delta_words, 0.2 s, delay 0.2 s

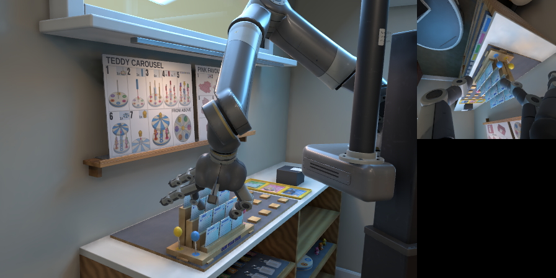R 29 289 827, -3 84 54, -97 -16 20, 59, tips 0 -42 176, 30 124 157, 0 40 178, -30 125 157. Base. Camera 478, 0 14 99, 100 -3 0

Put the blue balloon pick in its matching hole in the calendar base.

R right 15 up 20 near 16 tipaway 0 open 1t500500500i500500500m500501500r500499501 B500500500
